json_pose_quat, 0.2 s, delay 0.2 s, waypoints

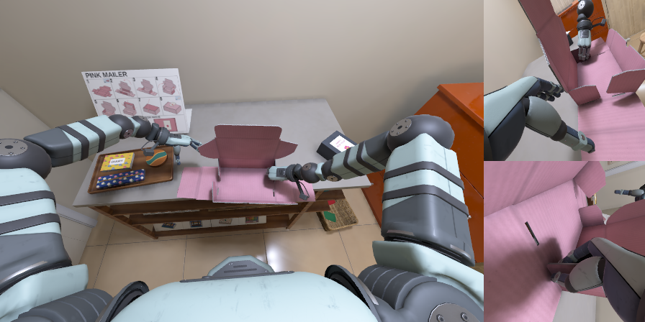R 486 -166 815, 42 -2 -91, 17 98 5, 0, tips 12 30 104, 17 39 103, 3 42 103, -10 43 101. L 529 163 934, -25 -21 -94, -35 93 -11, 81, tips 13 11 103, 16 -89 104, 3 -89 106, -11 -90 102. Base. Head -4 56. Camera 119 -3 1495, 56 -4 -83, -7 -100 0
{"right": {"position": [0.486, -0.166, 0.815], "rotation": [0.217, 0.087, 0.972, 0.007], "gripper": 0.000, "thumb": [0.012, 0.030, 0.104], "index": [0.017, 0.039, 0.103], "middle": [0.003, 0.042, 0.103], "ring": [-0.010, 0.043, 0.101]}, "left": {"position": [0.529, 0.163, 0.934], "rotation": [0.145, 0.169, -0.971, 0.082], "gripper": 0.081, "thumb": [0.013, 0.011, 0.103], "index": [0.016, -0.089, 0.104], "middle": [0.003, -0.089, 0.106], "ring": [-0.011, -0.090, 0.102]}, "base": [0.000, 0.000, 0.000], "head": [-0.070, 0.976]}

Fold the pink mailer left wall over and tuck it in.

{"right": {"position": [0.487, -0.170, 0.800], "rotation": [0.212, 0.086, 0.974, 0.002], "thumb": [0.016, 0.057, 0.091], "index": [0.016, 0.027, 0.097], "middle": [0.004, 0.038, 0.101], "ring": [-0.010, 0.041, 0.101]}, "left": {"position": [0.496, 0.132, 0.930], "rotation": [0.074, 0.056, -0.992, 0.086], "thumb": [0.013, 0.011, 0.104], "index": [0.019, -0.089, 0.104], "middle": [0.003, -0.090, 0.105]}, "base": [0.000, 0.001, 0.000]}
